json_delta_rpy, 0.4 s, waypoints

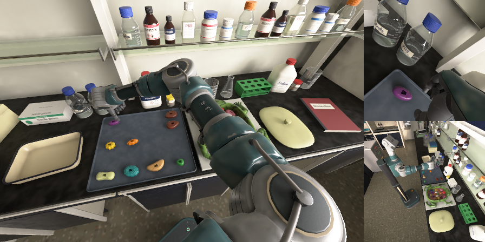R 713 -88 67, -1 -1 -100, 94 -35 -1, 24, tips 15 20 124, 15 74 125, 6 43 74, -10 40 66, -22 39 60. Base. Head -38 49. Camera 117 -50 601, 51 -40 -76, -61 -79 0

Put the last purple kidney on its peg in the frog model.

{"arm": {"position": {"x": 22.3, "y": 32.9, "z": -20.5}, "rotation": {"roll": 0.5, "pitch": -0.7, "yaw": -1.5}, "thumb": {"thumb_x": -0.2, "thumb_y": -0.2, "thumb_z": 0.0}, "middle": {"middle_x": 0.0, "middle_y": 0.1, "middle_z": 0.3}, "ring": {"ring_x": -0.1, "ring_y": -0.6, "ring_z": 0.2}, "little": {"little_x": 0.2, "little_y": 0.1, "little_z": 0.0}}, "base": {"forward": 0.0, "left": -0.1, "turn_left": 0.0}, "head": {"pan": 0.2, "tilt": 0.0}}
